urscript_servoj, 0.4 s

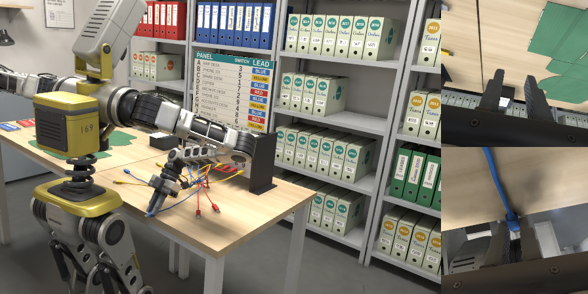R joints 61 53 -108 128 86 -72 -98, 138 -162 20, -57 9 -82, -16 -99 0, 15. L joints 72 100 -81 129 75 -53 24, 379 379 185, 49 -9 -87, 18 98 0, 29. Torso joints 443. Base. Camera -805 -940 647, 84 46 -30, 50 -86 7
servoj([1.0715, 0.9209, -1.8904, 2.2298, 1.5026, -1.2550, -1.7120]) # right
rq_move(221) # right
servoj([1.2498, 1.7515, -1.4051, 2.2528, 1.3160, -0.9291, 0.4128]) # left
rq_move(188) # left
set_torso([0.443])
set_base([0.000, 0.000, 0.0000])

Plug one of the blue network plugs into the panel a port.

servoj([1.1308, 0.9483, -1.8456, 2.2743, 1.5790, -1.3105, -1.7058]) # right
rq_move(255) # right
